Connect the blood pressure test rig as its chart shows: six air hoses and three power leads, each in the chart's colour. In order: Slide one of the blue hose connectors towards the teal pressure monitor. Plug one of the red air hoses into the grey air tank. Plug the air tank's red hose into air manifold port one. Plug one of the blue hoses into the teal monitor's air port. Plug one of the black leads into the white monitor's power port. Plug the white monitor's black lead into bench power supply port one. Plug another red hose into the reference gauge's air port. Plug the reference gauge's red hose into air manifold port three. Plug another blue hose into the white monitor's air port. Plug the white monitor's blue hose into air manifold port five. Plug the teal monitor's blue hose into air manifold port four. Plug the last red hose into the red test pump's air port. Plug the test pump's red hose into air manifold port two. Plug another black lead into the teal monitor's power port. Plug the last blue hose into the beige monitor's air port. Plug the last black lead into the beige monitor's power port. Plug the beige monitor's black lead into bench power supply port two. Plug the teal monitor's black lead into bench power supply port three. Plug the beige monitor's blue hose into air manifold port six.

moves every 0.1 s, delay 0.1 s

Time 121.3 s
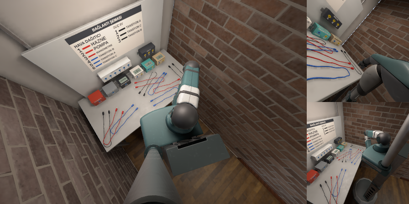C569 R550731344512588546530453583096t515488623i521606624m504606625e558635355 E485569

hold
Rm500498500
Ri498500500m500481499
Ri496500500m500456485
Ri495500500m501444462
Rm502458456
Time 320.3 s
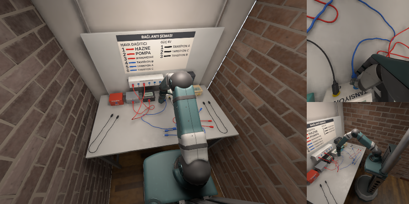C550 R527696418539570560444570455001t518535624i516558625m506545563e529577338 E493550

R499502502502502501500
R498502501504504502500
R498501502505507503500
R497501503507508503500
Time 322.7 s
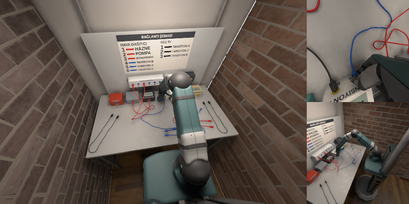C550 R525696422544566561434570472000t520539623i515560626m506545563e528578339 E493550

R500501496
R499501496499500500500
hold
Rt500526488i506469485
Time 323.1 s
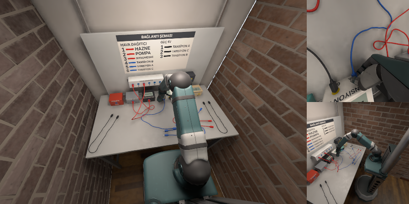C550 R525697422544566561434570472000t520539623i515560626m506545563e528578339 E493550

R500500497t500509497i502489497
Rt500499500i500501500
Rt500497500i500503500
Rt500496499i500505499
Rt498486500i500513499m500501503
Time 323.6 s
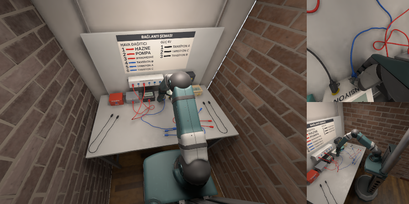C550 R525696421544566561434570472003t520535623i515562626m506545563e528578339 E493550

Rt496484501i499511499m500499504
R501500500t496489502i499507500m500499508
Ri500501500m500499508
hold
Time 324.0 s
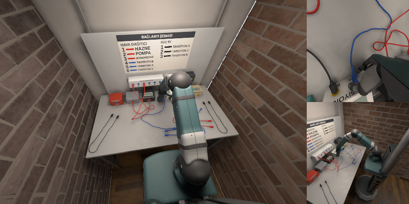C550 R525697421544566560434570472023t516521624i515573625m506544569e528578339 E493550

Rm500500502
Ri500499500m500500502
R499499498
R497493492
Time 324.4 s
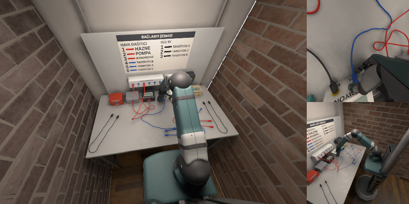C550 R525696421544566560434570472022t515521625i515573625m506543574e528578339 E493550

R494485484500499500500
R493475473500498500500
R495467464500498500500
R499462460500498500500
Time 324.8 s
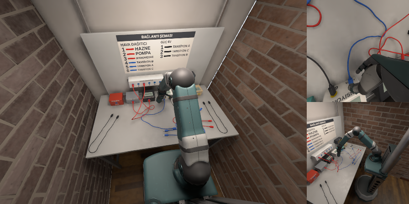C550 R523687410543566562434570471022t515521625i515573625m506543574e527566330 E493550

R503460458
R505458458
R506457458499500500500
R507458458497499499500
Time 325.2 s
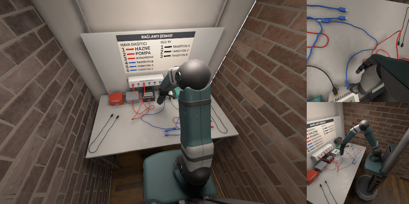C550 R524669392542566563435570470022t515521625i515573625m506543574e530549311 E493550

R508461458493498498500
R510475458483495495500
R511492458472491493500
R511507463466490493500
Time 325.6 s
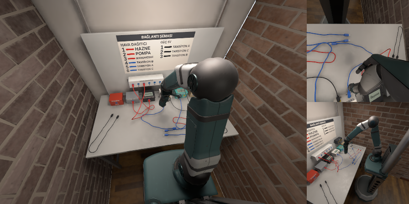C550 R527659373541576550442564449022t515521625i515573625m506543574e532543299 E493550

R510517467464490494500
R509523467464489496500
R508528467464489497500
R507537472465491499500
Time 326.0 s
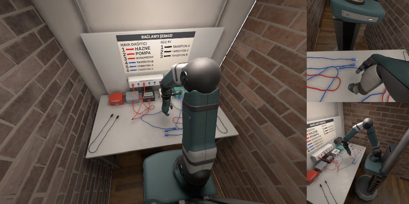C550 R531668357541590513457532415022t515521625i515573625m506543574e530551314 E493550

R505546479469493500500
R502548490478495500500
R501544498488498500500
R500533502495499500500
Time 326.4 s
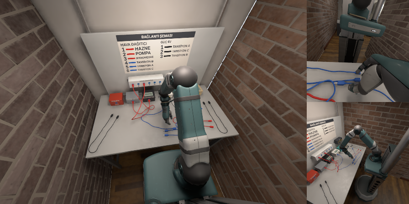C550 R533687351541590485464501407022t515521625i515573625m506543574e527571334 E493550

R500521503
R500510502
hold
R500500500
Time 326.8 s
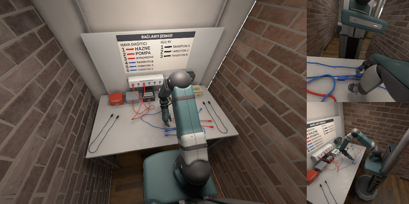C550 R533693352541590484464500407022t515521625i515573625m506543574e527576337 E493550

R500500500
Rt500505500i500495500
R503503497499504497500
R506507495497508493500t500502500i500499500
R508512495496509492500t500507499i501494499m500500499
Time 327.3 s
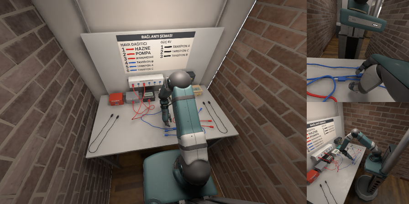C550 R534695350545587480459500409016t516525625i515569625m506543574e527578339 E493550

R508515495496509492500t500501500i500499500m500500501
R505518496497506494500t500508498i501492498m500500499
R502519499t499498500i499501500m500500501
R501516504500501500500
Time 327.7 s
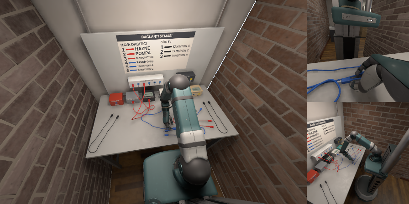C550 R536702349549582472451500413009t516530624i516564624m506543574e528586343 E493550

R502512508
R506506511501502500500
R511502510501504500500
R512502505500504500500i500498500
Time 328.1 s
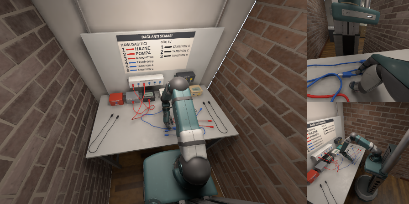C550 R539704353548582470448500415015t515526624i515570625m506543575e531590345 E493550

R509502499500503500500i500497500
R504502497
Ri500498500
hold
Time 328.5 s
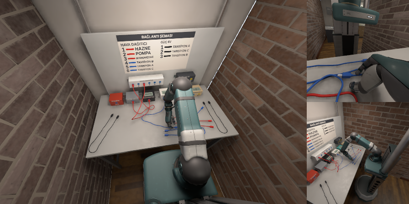C550 R541704352547582469446499416014t515526624i515567625m506543575e533589345 E493550

Ri500499501
Rt500505500i500496500
R500502498
R500503497t500505500i500494500
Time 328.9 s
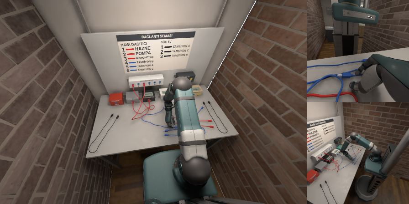C550 R542704352547582469446499416010t515529624i515565625m506543575e533589345 E493550

R499503497t500504500
Rt500504500i500501500
Rt500504500
Rt500504500
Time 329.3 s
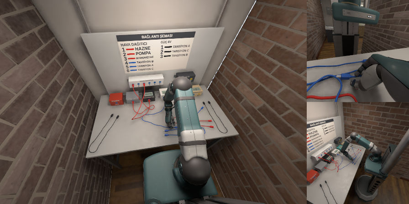C550 R541705351548582469446500416005t516533624i516562625m506543575e533589345 E493550

Rt499504500
Rt499505500
Rt499505500
Rt499506500
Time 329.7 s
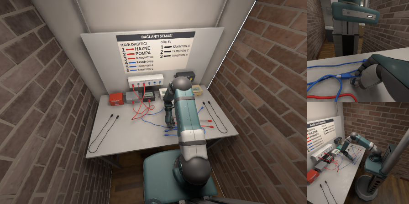C550 R541705351548582469446500416001t517537625i516563625m506543575e533589345 E493550

Rt498506499
Rt498508499
Rt498507499
Ri499503501
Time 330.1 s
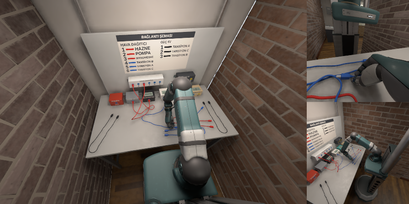C550 R541705351548582469446500416000t517543625i516562625m506543575e533589345 E493550

Rt498504500
Rt499502499i500499500m500500499
Rt499507497i500494499m500500497
R498502501500499500500t499513495i501487497
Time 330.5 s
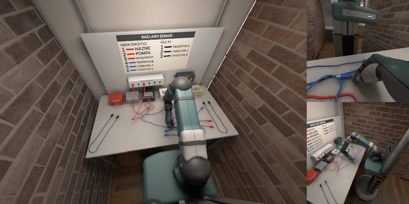C550 R541705351548582469446500416000t516547624i516562625m506544574e533589345 E493550

R494499503501498500500t500511496m500500497
R487497506501496500500i501489497m500500497
R479497509500493500500m500500497
R475498511500492500500m500500497
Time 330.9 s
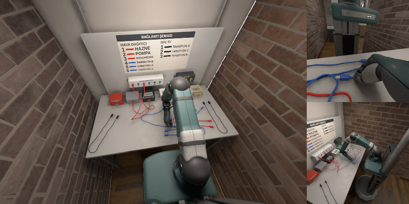C550 R536704353549582472451500413000t515549624i516559625m507544570e528589345 E493550

R474500512500492500500t501510496m500500497
R476502511500493500500m500500497
R481504509500495500500t500498501i501497501m500500506
R488504506500497500500
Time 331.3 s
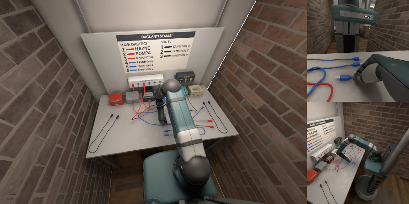C550 R526704358552582477460500408000t515548624i516559625m507544568e520593345 E493550

Ri501495500
R499502501501499501500i500494500
Ri500493499
R500502501i500493498
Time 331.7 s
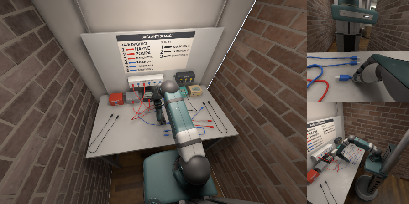C550 R524704359552583478461500408000t515544625i517556627m507544574e519594345 E493550

Ri501492498
Rt500505499i500495499
Rt500510497i501490497m500500499
Rt501516495i502485495m500500497
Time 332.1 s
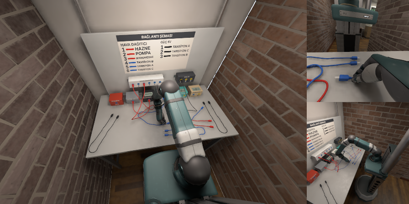C550 R524704359552583478461500408000t515543626i517554626m507544574e519594345 E493550

Rt501518494i502483494m500500497
Ri502484494m500500497
Rt501518494m500500497
hold
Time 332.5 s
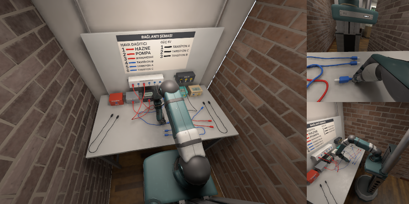C550 R524704359552583478461500408000t515544625i516553626m506545570e519594345 E493550

Rt502513496i502488496
Rt501497499i500502499m500499501
Rt501482500i499517500m500499504
Rt501480499i499521499
Rt500479499i499525498
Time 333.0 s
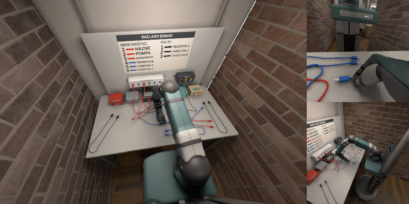C550 R524704359552583478461500408004t516532625i517560625m506544573e519594344 E493550

Rt499484499i498522498
Rt498488499i498517498
Rt498491499i498511499
hold
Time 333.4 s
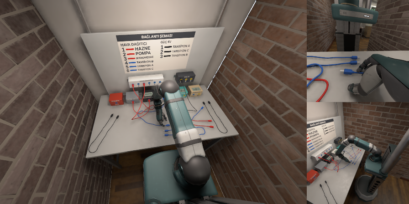C550 R524705359552583478461500408030t516517624i515581623m506544574e519594344 E493550

Ri499502501
Rt499499500i500500501
Ri500498501
Rt499502501i500496502
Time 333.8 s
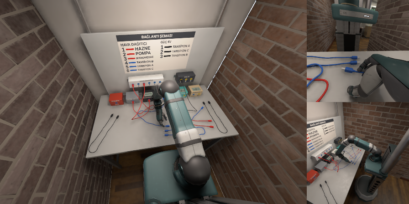C550 R524705359552583478461500408033t515515623i515582624m506544574e519594344 E493550

Rt499503501i500495502
Ri500494502
R501502500t499503500i500493501
Rt500503500i501493500
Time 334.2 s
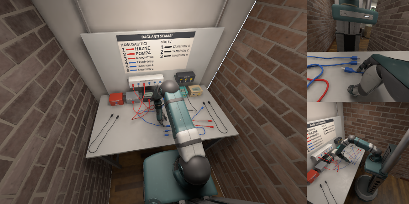C550 R525704359552583478461500408029t514517624i515579626m506544574e519594345 E493550

Ri501492500
Rt501501500i500492499
Rt501501500
hold
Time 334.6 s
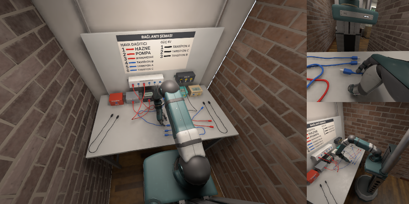C550 R525704359552583478461500408025t515519624i515574626m506544574e519594345 E493550

hold
R500496500
R500487501
R497478503501497503500i500499500
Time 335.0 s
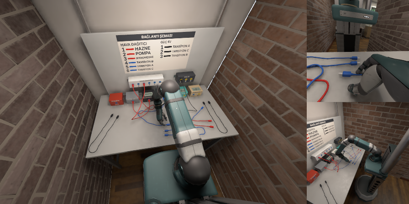C550 R524702359552583478461500408023t516519624i515571625m506544574e519592344 E493550

R494473505503492508500i500502500
R493478505503491509500i500503500
R494488505502492508500
R496496504502495505500
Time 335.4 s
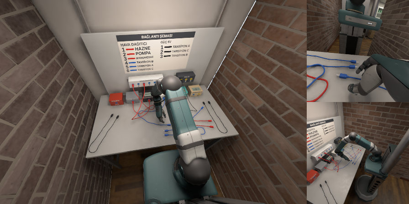C550 R521694362544589487472500404024t516519624i515574625m506544574e519583340 E493550

R498500502501498502500
hold
R500500500
hold
R503501498499502499500
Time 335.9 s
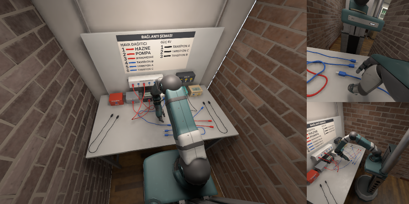C550 R521694362542590489474500403024t516519624i515574625m506544574e519582339 E493550

R507503495499504497500
R513506491498507496500
R518509488498509494500
R518512488497510493500
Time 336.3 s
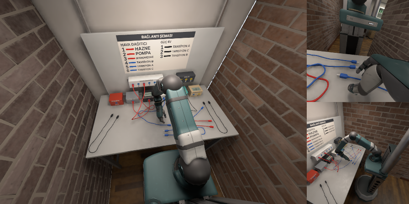C550 R525695359546587484467500406024t516519624i515574625m506544574e521584341 E493550

R516515488497509493500
R512516491498507495500
R507515495499504497500
R503512498
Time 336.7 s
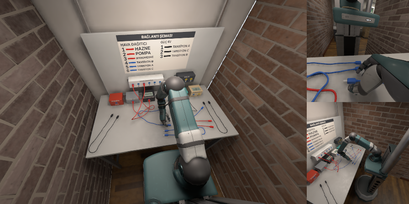C550 R531701354550583475456500410024t516519624i515574625m506544574e524589344 E493550

R501509499
R500505500
hold
R500501500500500500500t499500500
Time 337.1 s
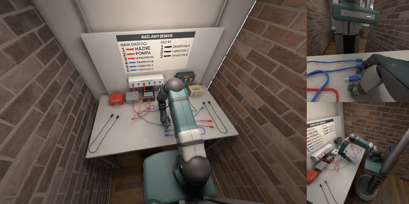C550 R532705354551582474455500411024t516520624i515574625m506544574e524591345 E493550

hold
Rt498501500i500499500
Rt499505500i500496500
hold
Rt499505500i500496500
Rt499505500i500496500
Rt499505500i500496500
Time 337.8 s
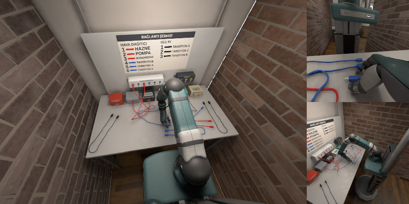C550 R531705354551582474455500411019t517523625i515571625m506544574e524591345 E493550

Rt499505500i500495500
Rt499505500i500495500
Rt499505500i500495500
Rt498505500i500495500
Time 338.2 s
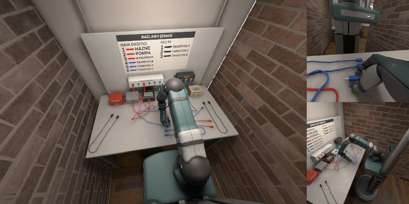C550 R532705354551582474455500411012t517528625i515566626m506544574e524591345 E493550

Rt498506500i500495500
Rt498506499i500494500
Rt498507499i500494500
Rt498503499i500498499
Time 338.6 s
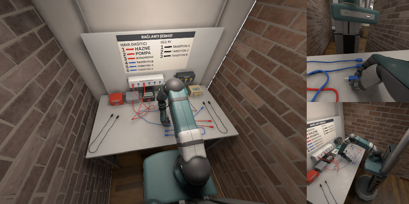C550 R531704354551582474455500411005t516532625i515561626m506544574e524591345 E493550

Rt500510497i502491496m500499499
Rt501517494i503484493m500500497
Rt502521492i504480492
Rm500500497
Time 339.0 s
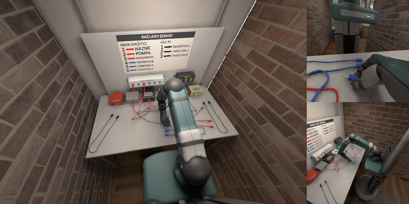C550 R531705354551582474455500411001t517535624i516559625m506544572e524591344 E493550

Rm500500497
Rt500513496i499487496m500500497
Rt500511496i498489496m500500497
Rt500509498i499490497m500500497
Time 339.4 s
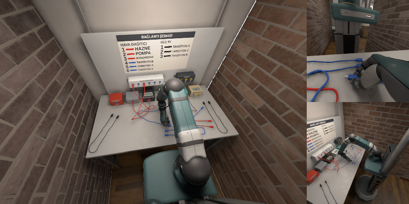C550 R532705354551582474455500411001t517535624i517559625m506544568e524591345 E493550

Rt500508498i501491497m500500497
Rm500500497
Rt501510496i502490496m500500497
Rt501513496i502488496m500501498
